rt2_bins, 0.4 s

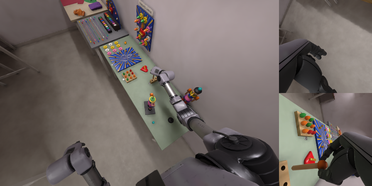R 635 -414 184, 46 -37 -81, 76 63 14, 8, tips 14 30 124, 22 61 125, 5 44 63, -12 43 56, -28 40 51. L 279 328 274, -34 28 -90, -93 1 36, 96, tips 15 12 123, 26 -105 124, 5 -106 125, -16 -106 122, -40 -102 103. Base. Head -28 66. Camera 214 -28 935, 36 -19 -91, -47 -88 0

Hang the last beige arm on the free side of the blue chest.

0 128 128 128 128 128 128 255 128 128 128 128 128 128 128 128 128 128 128 128 128 128 128 128 128 128 128 128 128 0 128 128 128 128 128 128 128 128 128 128 128 128 128 128 128 68 143 127 128 128
